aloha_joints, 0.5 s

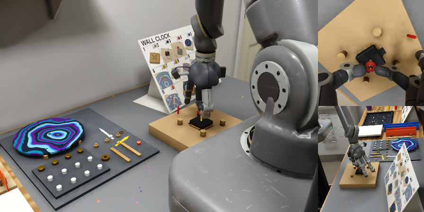R joints 17 35 -16 115 8 37 -23, 476 -250 86, 0 0 -100, 84 -54 0, 14, tips 0 -20 158, 30 100 174, 0 17 160, -30 100 173. Torso joints 797. Base. Camera -107 379 529, 71 -55 -44, -62 -79 -1
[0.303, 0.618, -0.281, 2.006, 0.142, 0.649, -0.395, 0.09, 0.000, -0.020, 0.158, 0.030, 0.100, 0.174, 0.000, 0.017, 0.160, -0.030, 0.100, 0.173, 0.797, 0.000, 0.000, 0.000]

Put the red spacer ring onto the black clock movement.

[0.322, 0.659, -0.260, 2.004, 0.174, 0.598, -0.397, 0.00, 0.000, -0.018, 0.157, 0.030, 0.100, 0.174, 0.000, 0.013, 0.159, -0.030, 0.101, 0.173, 0.797, 0.000, 0.000, 0.000]
